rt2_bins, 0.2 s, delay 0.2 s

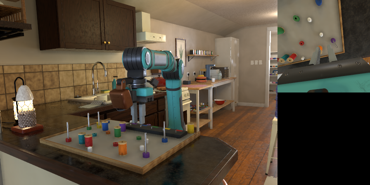R 593 446 136, 0 0 -100, -35 94 0, 24. Camera 1010 1173 337, -50 -86 -12, -86 51 -4

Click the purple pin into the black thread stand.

0 128 133 126 128 128 128 199
